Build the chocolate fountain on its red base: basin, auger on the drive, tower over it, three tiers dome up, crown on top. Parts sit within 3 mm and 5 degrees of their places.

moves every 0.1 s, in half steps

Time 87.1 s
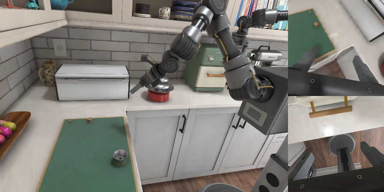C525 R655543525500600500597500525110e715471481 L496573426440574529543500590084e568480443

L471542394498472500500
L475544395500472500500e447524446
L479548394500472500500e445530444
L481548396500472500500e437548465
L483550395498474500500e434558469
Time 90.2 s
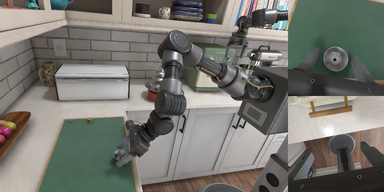C525 R655543525500600500597500525110e715471481 L485614364433574493489500599074e531517411

L500498500500500500460
L500498500500500500460
L500500500500500500460
L500500500500500500490
L500500500500500500490
L500500500500500500490
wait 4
L502490500
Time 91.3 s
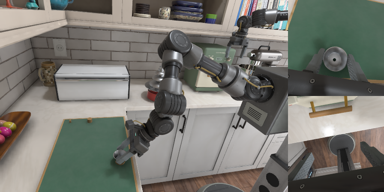C525 R655543525500600500597500525110e715471481 L485614364433574493489500599052e531517411

L500474500
L499450506
L498430517500502500500
L491426545500508500500
L482434576500514500500
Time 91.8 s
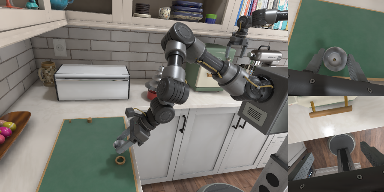C525 R655543525500600500597500525110e715471481 L484602367433574494491500600052e535509418

L474452598500518500500
L470466609500522500500e530464563
L471474613500522500500
L473472612500522500500
L475472610500520500500
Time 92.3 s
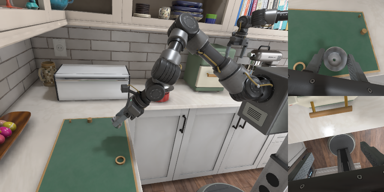C525 R655543525500600500597500525110e715471481 L478593394433574506509500600052e542502434

L473472612500520500500
L473472612500522500500
L473472612500522500500
L473472610502522500500e528490543
L473472610502520500500e525492540
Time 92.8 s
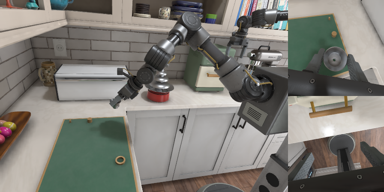C525 R655543525500600500597500525110e715471481 L471586422436575518527500596052e549500449

L473472610500520500500e522496536
L473472612500522500500
L475472612500522500500
L477470611500522500500
L483470612500522502500
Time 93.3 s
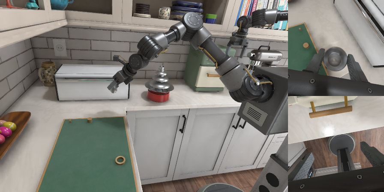C525 R655543525500600500597500525110e715471481 L464579451440575529544500590052e554500458

L492468612502522502500
L504466614502524500500
L514464612500526500500
L530464608500528500500e527486519
L545464603500528500500e535480519
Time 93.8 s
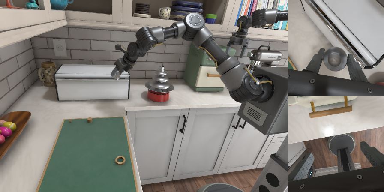C525 R655543525500600500597500525110e715471481 L466571479448575541562500578052e559499464

L563462593502526500500
L576464586502526500500
L588464573500526500500
L596468563500526500500
L602468556500524500500
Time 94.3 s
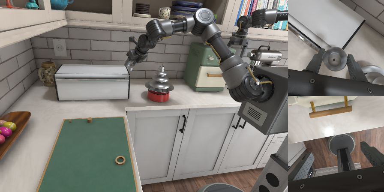C525 R655543525500600500597500525110e715471481 L485562499458575552578500562052e572493471

L604470547500522500500
L607470542500522500500e574468512
L609472540500522498500e575470506
L609472540500520498500e577474506
L609474538500520498500e577478508
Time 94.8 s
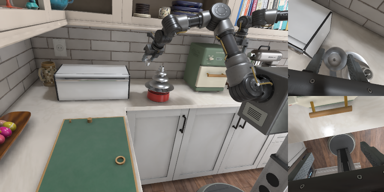C525 R655543525500600500597500525110e715471481 L512555510469575559588500547052e592486474

L607472538500520500500e577480506
L602476537500520500500e572486503
L580496530500516500500
L555516519500512498500
L526526509
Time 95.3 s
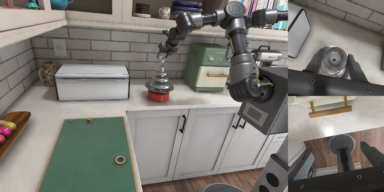C525 R656543525500600500597500525110e715471481 L535552518478575563594500533052e608484476

L507524503
hold
hold
hold
hold
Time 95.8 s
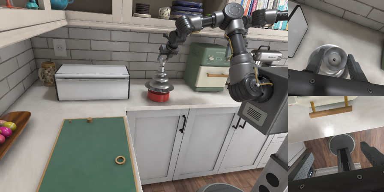C525 R655543525500600500597500525110e715471481 L535555519479575563595500532052e608485477

L500500500
hold
L498502500
hold
hold
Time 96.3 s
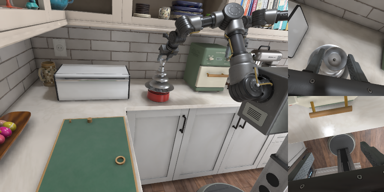C525 R655543525500600500597500525110e715471481 L535556519479575563595500532052e607485478

hold
L500500500
L498502500
L498504498
L500508498
L500510500
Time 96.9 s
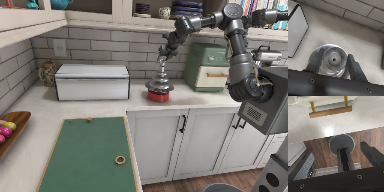C525 R655543525500600500597500525110e715471481 L535557519479575563595500532052e607485478

L500510500
L500510500
L502508500
L502506500
L500506500
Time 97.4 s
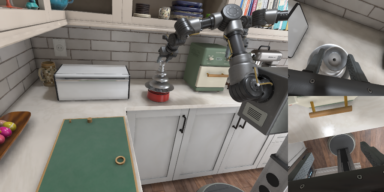C525 R655543525500600500597500525110e715471481 L535558519478574563595500532052e607486479

L500508500
L500510500
L498500502500500500500
L498500502
hold
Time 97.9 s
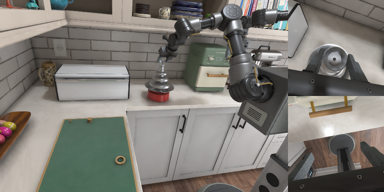C525 R655543525500600500597500525110e715471481 L535559519478574563595500532052e607486479

hold
hold
hold
L500494500
L500488500
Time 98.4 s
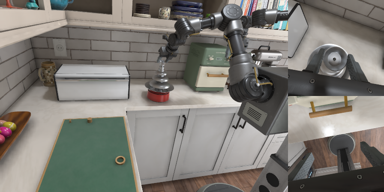C525 R655543525500600500597500525110e715471481 L535558519478574563595500532052e607486479

L500484500
L500484500
hold
hold
hold
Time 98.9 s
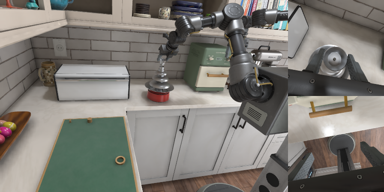C525 R655543525500600500597500525110e715471481 L535556519478574563595500532052e607485478

L502500500495500497500
L502500500491500496500
L502500500491500498500
L502504500493500497500
L502510500
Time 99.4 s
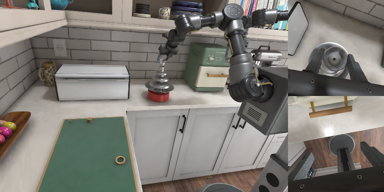C525 R655543525500600500597500525110e715471481 L535556519480578559595500532052e608486478

L500512500
L500508498
hold
hold
L502498500
hold
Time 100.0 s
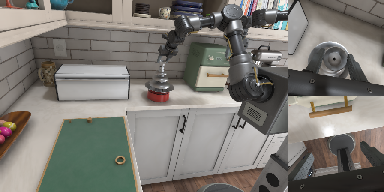C525 R655543525500600500597500525110e715471481 L535558518480579559595500532052e607486479

hold
L500500500
L500502500
L500504500
L500504500
L502504500
L502504500
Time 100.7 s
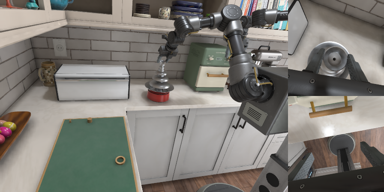C525 R655543525500600500597500525110e715471481 L535559519480578559595500532052e607487479

L502506500
L500506500
L500506500
L500506500
L500508500
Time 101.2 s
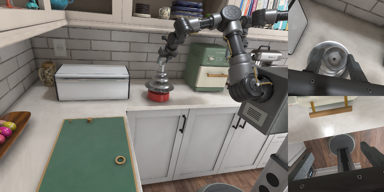C525 R655543525500600500597500525110e715471481 L535560519480579559595500532052e607487480

L500508500
L500508500
hold
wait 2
L500504500498500500520
L502502500
